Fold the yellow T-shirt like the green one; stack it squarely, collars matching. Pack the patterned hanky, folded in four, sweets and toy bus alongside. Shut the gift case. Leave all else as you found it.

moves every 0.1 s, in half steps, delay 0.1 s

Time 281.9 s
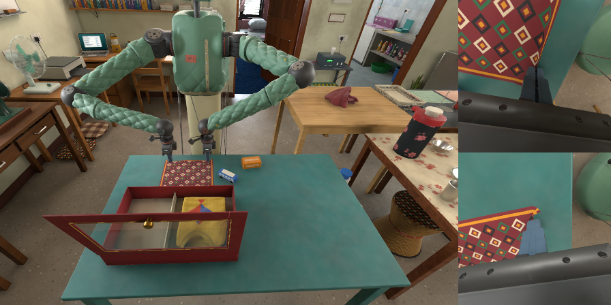C539 R428703476500600497492503600000e309624513 L479703481500600497492503600002e585579490

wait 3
R502496506496500501500 L501496504497500499500
R502490508494500500500 L502492506494500500500
R501484508494500500500 L500486506492500501500
R501482508494500500500 L502484508492500501500
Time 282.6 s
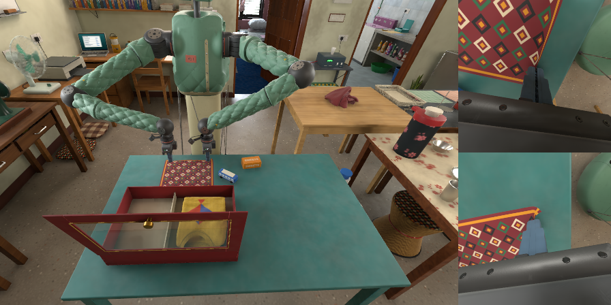C539 R428702477500600494492506599000e308623513 L479702481501600495492505600002e585579490

R500482513492500501500 L502482512491500499500
R502482518489500499500 L501482516489500499500
R500480519487502500500e494492502 L499480517489500499500
R500482519489500499500 L498482520489500499500
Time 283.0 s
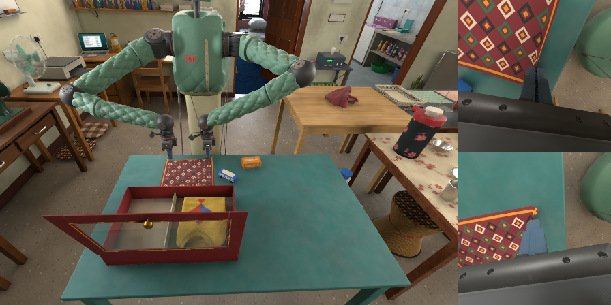C539 R427699479501599489492511599000e306623514 L479699483501599489492511599002e585578490

R502482518489500499500 L500482519489500499500
R502484518489500499500 L500484519489500499500
R500488513 L502488512e495494497
hold
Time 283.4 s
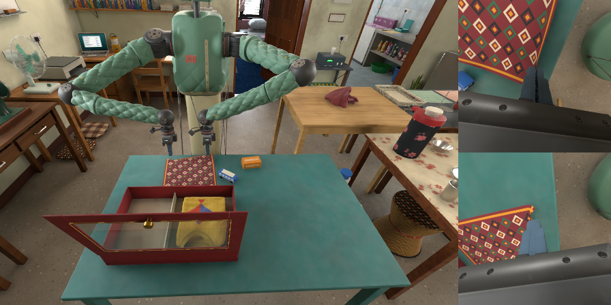C539 R427696483501598480492520598000e304621516 L479696487502598481492519598002e585576490

hold
R503498501
L501498502498500501500
hold
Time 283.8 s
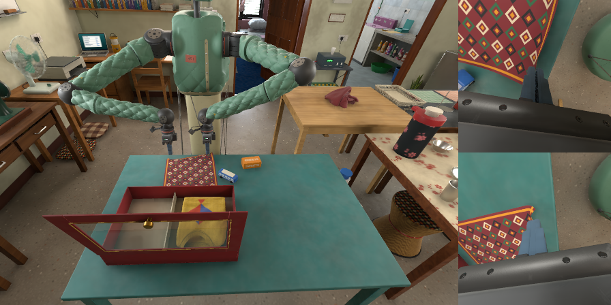C539 R427695483501598480492520598000e304621516 L479695487502598481492519598002e585576490

R501498504
hold
hold
R501498502
